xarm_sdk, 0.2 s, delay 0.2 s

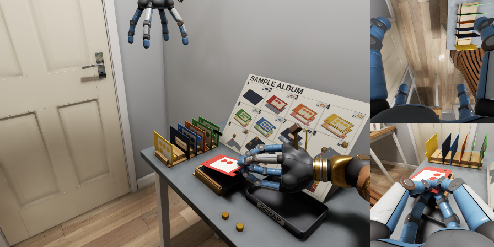R 587 114 87, -41 88 -25, 64 8 -76, 1, tips 0 -11 177, 10 -1 178, 0 10 178, -11 0 177. L 589 583 391, -1 0 -100, 64 -77 0, 195, tips 0 110 179, 110 0 179, 0 -110 179, -110 0 179. Base. Camera 122 -224 496, 53 72 -45, 80 -60 0
right.set_servo_cartesian([587.4, 113.5, 86.6, -108.4, -36.6, 36.3])
right.set_gripper_position(6)
right.move_thumb(0.0, -10.6, 177.4)
right.move_index(10.3, -0.6, 177.5)
right.move_middle(-0.4, 10.4, 177.7)
right.move_ring(-10.7, 0.3, 177.5)
left.set_servo_cartesian([589.2, 582.6, 391.4, -179.9, 0.3, 40.0])
left.set_gripper_position(850)
left.move_thumb(0.0, 109.7, 178.8)
left.move_index(109.8, 0.0, 178.8)
left.move_middle(0.0, -109.8, 178.8)
left.move_ring(-109.8, 0.0, 178.8)
base.move(0.0, 0.0, 0.0)

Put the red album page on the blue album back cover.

right.set_servo_cartesian([587.6, 117.0, 82.4, -108.7, -36.0, 36.0])
right.set_gripper_position(0)
right.move_thumb(0.0, 9.5, 163.6)
right.move_index(-18.7, 1.4, 155.7)
right.move_middle(2.0, -19.5, 155.7)
right.move_ring(18.3, -3.6, 156.5)
left.set_servo_cartesian([589.0, 582.1, 391.9, -179.9, 0.3, 40.0])
